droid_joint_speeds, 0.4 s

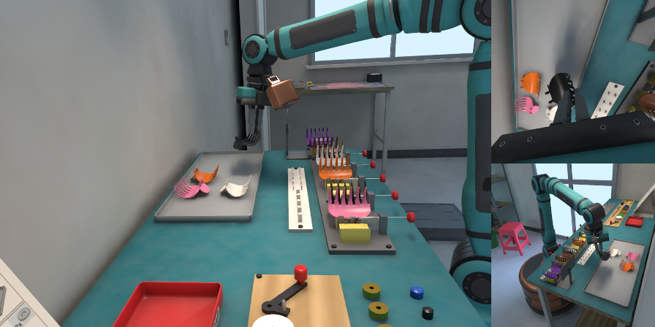R joints 51 0 101 7 75 -147, 467 -455 132, 14 2 -99, -99 -8 -14, 8. Camera 826 580 365, -29 -91 -29, -95 32 -5

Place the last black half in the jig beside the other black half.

[-0.40, -0.29, 0.28, -0.40, 0.20, -0.34, 1.00]
